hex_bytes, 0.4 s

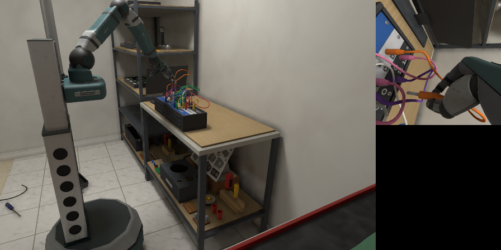R -86 320 1709, 66 75 2, 1 -4 100, 1, tips 16 34 123, 16 56 125, 7 45 62. Base. Camera 1339, 0 35 94, 100 0 0

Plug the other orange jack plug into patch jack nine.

92A7D69CE819807813FFF7E376D84B7E788D84F800800800800800800
